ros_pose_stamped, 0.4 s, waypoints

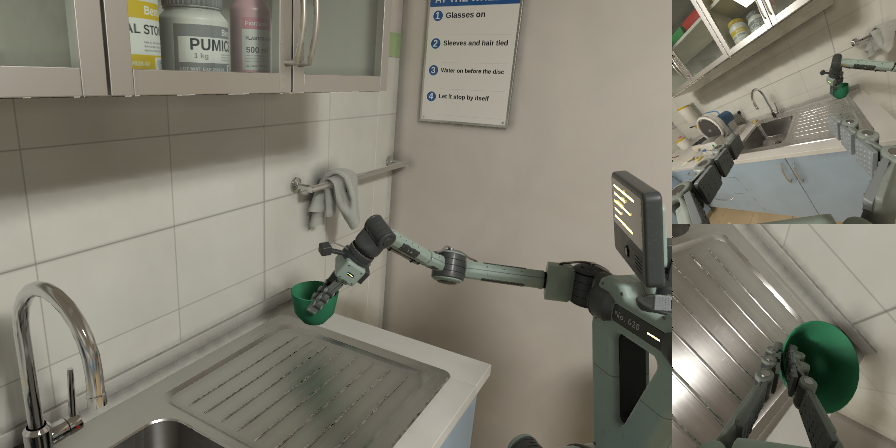R 774 -269 126, 54 -25 -80, -18 -97 18, 8. L 352 275 344, 89 -46 -7, -46 -86 -22, 116. Camera 966 844 657, -20 -94 -28, -98 20 3
right_pose: {position: {x: 0.7736, y: -0.2690, z: 0.1263}, orientation: {x: 0.948, y: -0.062, z: 0.293, w: 0.113}}
right_gripper: {position: 0.0078}
left_pose: {position: {x: 0.3518, y: 0.2746, z: 0.3444}, orientation: {x: 0.687, y: -0.250, z: 0.676, w: 0.087}}
left_gripper: {position: 0.1160}

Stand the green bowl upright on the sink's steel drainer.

right_pose: {position: {x: 0.7740, y: -0.1306, z: 0.1210}, orientation: {x: 0.950, y: 0.020, z: 0.300, w: 0.088}}
right_gripper: {position: 0.0002}
left_pose: {position: {x: 0.3516, y: 0.2746, z: 0.3444}, orientation: {x: 0.687, y: -0.251, z: 0.676, w: 0.087}}
